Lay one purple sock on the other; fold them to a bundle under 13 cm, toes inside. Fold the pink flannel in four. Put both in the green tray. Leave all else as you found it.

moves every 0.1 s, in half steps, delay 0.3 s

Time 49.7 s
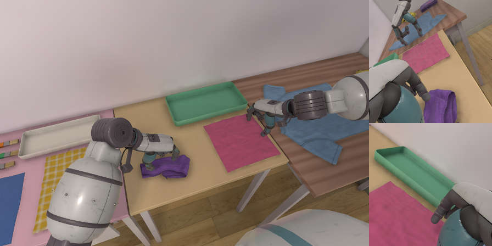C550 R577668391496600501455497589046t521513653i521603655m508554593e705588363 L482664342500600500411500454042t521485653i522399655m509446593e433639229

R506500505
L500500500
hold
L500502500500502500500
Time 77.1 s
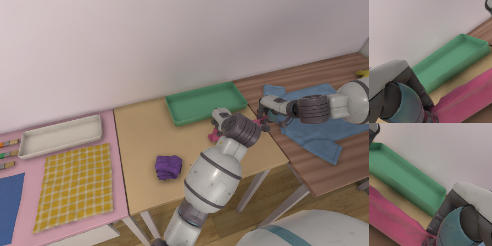C550 R582670397493598519461480590000t521543654i526563655m509556578e708590360 L535669379493598519529520406000t521452655i525433656m509444579e485675266

R520532447516500508500 L520532447518500508500e496502421
R514524460509500504500 L516522461511500505500e500500447
R507514479 L507514479e499500473
Le501500489
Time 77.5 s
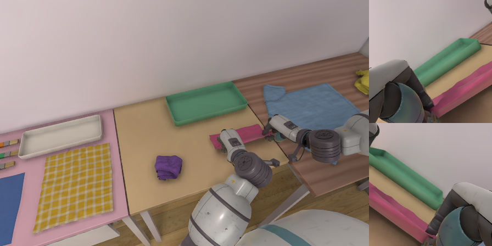C550 R588679382486592538463460584000t521543654i526563655m509556578e714600350 L540678364486591538527540412000t521452655i525433656m509444579e483677238

hold
hold
hold
Rt501511497i502488496m500500501 Lt502484495
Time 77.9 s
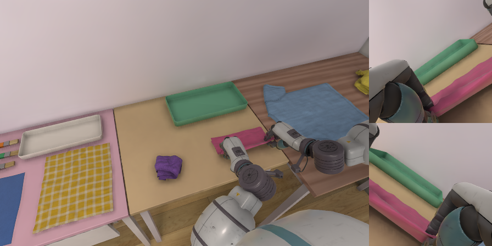C550 R588680380485591539463458583000t521543654i526563655m509556578e714602349 L541680362485591540526542413000t521452655i525433656m509444579e483677234

Rt500506498i500496498m500499504 Lt501492497i500506498m500501504
Rt500498499i498511501m499498509 Lt501504498i498492500m500500507
Rt500494500i497519502m499499508 Lt501510498i497485500m500502510
Ri497523502m499500508 Lt501510498i497481500m500501510
Ri498514499m500500507 Lt500508500m500500507
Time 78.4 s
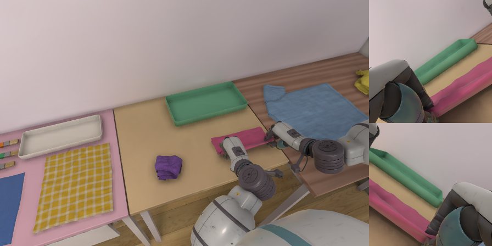C550 R588680380485591539463459583000t521542653i525562654m509555583e714602349 L541680362485591539526542413000t520454654i525434655m509445583e483677234

Ri500502498m500499504 Li500498499m500500503
Rm500500502 Lm500500501
hold
Ri500499500 Lt500502501i500502500
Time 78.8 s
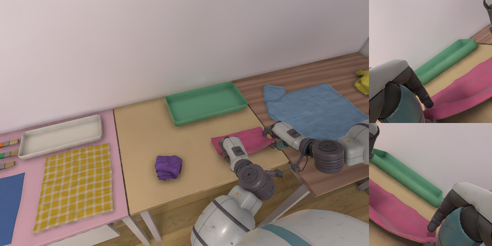C550 R588680380485591539463459583011t521537654i523583656m508554592e714602349 L541680362485591539526542413011t521462653i523417655m509446592e483677234

hold
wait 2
R503490495 L504480491
R504480491501496498500t500496500i499504500 L507458481500504500500t501506501i500497500
R505474489500486496500t500493500i499507500 L506446478497516503500t500508500i499493500e466486513
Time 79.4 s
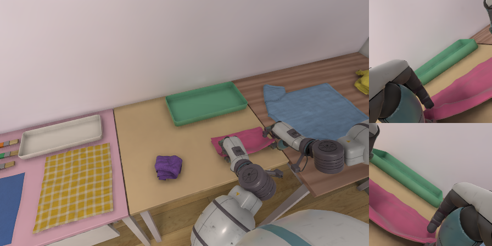C550 R588680380485591539463459583010t521537654i523580655m508554593e714602349 L541680362485591539526542413008t521462653i523421655m509446593e483677234

R502476490496476494500t500490500i499510500 L498452479494528504500t500509499i499490499e434470520
R498476495495470491500t500489500i499511500 L486456483491536505500t500510499i499489499
R493478497495466491500t500490500i499510500 L477462483489538504500t500510500i499489500
R488478497495466491500 L465468486489538504500t500511500i499489500
